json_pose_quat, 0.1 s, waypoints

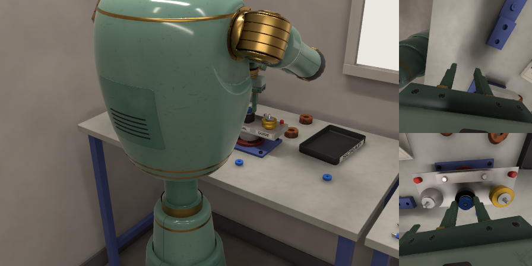R 423 35 148, 0 0 -100, 17 -99 0, 36. L 297 205 111, 0 0 -100, 99 12 0, 40. Base. Camera -816 -722 798, 70 55 -46, 61 -79 -3
{"right": {"position": [0.423, 0.035, 0.148], "rotation": [0.001, -0.996, -0.085, -0.001], "gripper": 0.036}, "left": {"position": [0.297, 0.205, 0.111], "rotation": [0.001, 0.665, 0.747, 0.000], "gripper": 0.040}, "base": [0.000, 0.000, 0.000]}

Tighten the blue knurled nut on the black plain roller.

{"right": {"rotation": [0.001, -0.948, -0.319, -0.001]}, "left": {"position": [0.298, 0.205, 0.111], "rotation": [0.002, 0.664, 0.747, 0.001]}}
